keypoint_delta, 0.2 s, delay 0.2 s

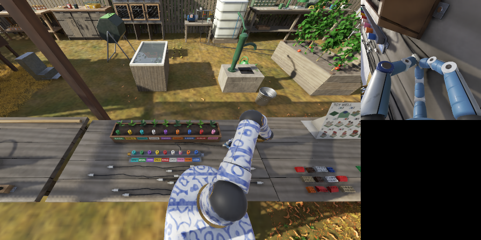R 348 808 412, -77 64 3, 64 77 -1, 7, tips 0 -19 147, 8 1 143, -8 1 143. Base. Head 0 51. Camera 826, 0 78 63, 100 0 0

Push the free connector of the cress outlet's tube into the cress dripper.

R563499471502504499497497499t500500500i486498493m514499493 B500500500 E500500
